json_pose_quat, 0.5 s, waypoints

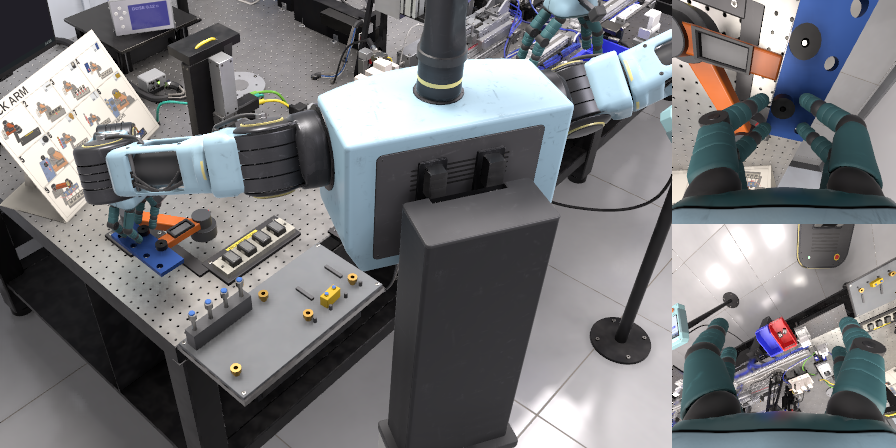R 290 -347 497, 0 0 -100, 0 100 0, 112, tips 19 -66 131, 19 66 131, -19 66 131, -19 -66 131. L 496 440 115, 0 0 -100, -72 69 0, 30, tips 19 23 131, 19 -23 131, -19 -23 131, -19 23 131. Base. Camera -758 396 1180, 71 -22 -67, -30 -95 0
{"right": {"position": [0.290, -0.347, 0.497], "rotation": [0.001, 0.000, -1.000, 0.000], "gripper": 0.112, "thumb": [0.019, -0.066, 0.131], "index": [0.019, 0.066, 0.131], "middle": [-0.019, 0.066, 0.131], "ring": [-0.019, -0.066, 0.131]}, "left": {"position": [0.496, 0.440, 0.115], "rotation": [0.002, 0.393, -0.919, 0.000], "gripper": 0.030, "thumb": [0.019, 0.023, 0.131], "index": [0.019, -0.023, 0.131], "middle": [-0.019, -0.023, 0.131], "ring": [-0.019, 0.023, 0.131]}, "base": [0.000, 0.000, 0.000]}

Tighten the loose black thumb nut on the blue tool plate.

{"right": {"position": [0.290, -0.348, 0.496]}, "left": {"position": [0.496, 0.447, 0.115], "rotation": [0.003, 0.533, -0.846, 0.001], "gripper": 0.004, "thumb": [0.019, 0.011, 0.129], "index": [0.019, -0.008, 0.128], "middle": [-0.019, -0.009, 0.128], "ring": [-0.019, 0.009, 0.128]}}
